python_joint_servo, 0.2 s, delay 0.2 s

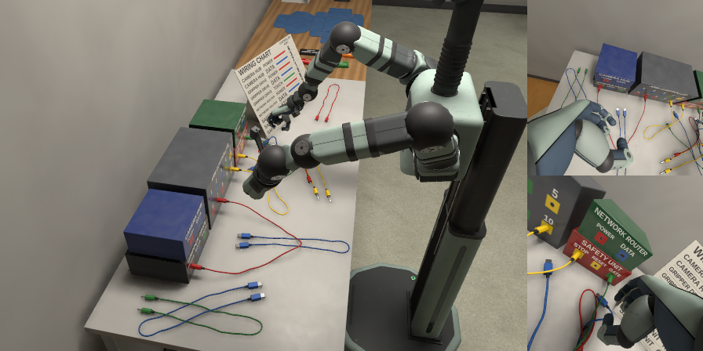R joints 122 -14 -24 108 -20 21 25, 546 -253 904, 3 11 -99, 96 -28 0, 14, tips 14 21 90, 14 59 91, 5 37 63, -8 34 56. L joints 167 40 -8 98 5 -53 31, 478 315 1151, -11 -84 -52, -64 -35 69, 14, tips 14 -21 90, 14 -58 91, 5 -36 62, -8 -33 55. Torso joints 763. Base. Camera 292 1127 1867, 17 -74 -65, -98 -21 -1
right.servo_j([2.134, -0.243, -0.417, 1.885, -0.341, 0.367, 0.436])
right.gripper.move(0.014)
right.move_thumb(0.014, 0.021, 0.090)
right.move_index(0.014, 0.059, 0.091)
right.move_middle(0.005, 0.037, 0.063)
right.move_ring(-0.008, 0.034, 0.056)
left.servo_j([2.922, 0.692, -0.142, 1.710, 0.087, -0.925, 0.546])
left.gripper.move(0.014)
left.move_thumb(0.014, -0.021, 0.090)
left.move_index(0.014, -0.058, 0.091)
left.move_middle(0.005, -0.036, 0.062)
left.move_ring(-0.008, -0.033, 0.055)
torso.move(0.763)
base.move(0.000, 0.000, 0.000)

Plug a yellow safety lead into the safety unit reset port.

right.servo_j([2.050, -0.232, -0.306, 1.786, -0.134, 0.329, 0.393])
right.move_middle(0.005, 0.036, 0.062)
right.move_ring(-0.008, 0.033, 0.056)
left.servo_j([2.924, 0.691, -0.142, 1.713, 0.087, -0.924, 0.546])
left.move_thumb(0.014, -0.021, 0.091)
left.move_middle(0.005, -0.036, 0.063)
